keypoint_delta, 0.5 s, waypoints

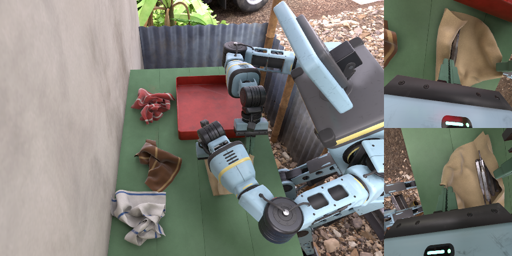R 207 897 717, 2 92 -39, -100 -1 -6, 2. L 81 915 690, 10 96 27, 99 -11 4, 2. Base. Camera 974, 0 73 68, 100 0 0

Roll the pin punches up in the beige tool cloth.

R500500500495500500504500501 L538499486453496526462489525 B500500500
